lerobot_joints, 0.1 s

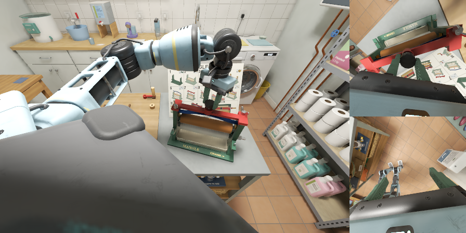R joints 14 116 21 131 121 -85 45, 306 -345 328, -1 0 -100, 0 -100 0, 110. L joints 109 43 -82 96 -87 100 -132, 503 233 246, -2 0 -100, 9 100 0, 38. Torso joints 474. Base. Head 45 46. Camera 124 56 575, 50 49 -72, 70 -71 0
{"right_j1.pos": 14.0, "right_j2.pos": 116.2, "right_j3.pos": 21.0, "right_j4.pos": 131.2, "right_j5.pos": 121.1, "right_j6.pos": -85.1, "right_j7.pos": 45.5, "right_grip.pos": 100, "left_j1.pos": 108.6, "left_j2.pos": 42.9, "left_j3.pos": -81.5, "left_j4.pos": 95.5, "left_j5.pos": -87.0, "left_j6.pos": 100.0, "left_j7.pos": -132.3, "left_grip.pos": 35, "t1.pos": 473.8, "forward.pos": 0.0, "left.pos": 0.0, "turn_left.pos": 0.0, "pan.pos": 44.5, "tilt.pos": 45.8}

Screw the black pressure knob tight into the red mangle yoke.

{"right_j1.pos": 13.8, "right_j2.pos": 116.3, "right_j3.pos": 21.1, "right_j4.pos": 131.2, "right_j5.pos": 121.1, "right_j6.pos": -85.0, "right_j7.pos": 45.5, "right_grip.pos": 100, "left_j1.pos": 107.8, "left_j2.pos": 42.9, "left_j3.pos": -80.4, "left_j4.pos": 95.3, "left_j5.pos": -87.5, "left_j6.pos": 100.1, "left_j7.pos": -159.0, "left_grip.pos": 31, "t1.pos": 473.9, "forward.pos": 0.0, "left.pos": 0.1, "turn_left.pos": 0.0, "pan.pos": 44.4, "tilt.pos": 45.8}
